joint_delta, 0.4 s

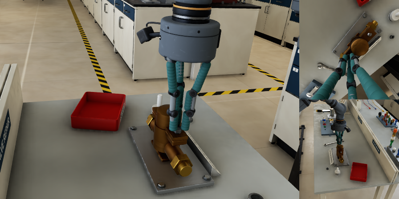R joints -8 -13 48 85 -15 56 -167, 619 174 111, 0 0 -100, -11 -99 0, 12. Torso joints 812. Camera 837 646 396, -28 -86 -42, -96 29 6

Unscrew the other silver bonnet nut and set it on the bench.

R466547494506500501838501
